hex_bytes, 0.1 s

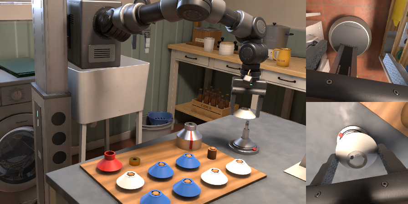R 343 389 1154, -1 100 -1, -99 -1 13, 77. L -47 273 1686, 0 100 0, 53 0 -85, 110. Base. Camera 536, 2 30 95, 100 -6 0

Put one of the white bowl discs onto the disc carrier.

7D57D784D7F68067B25AE800800800800800800000800800800
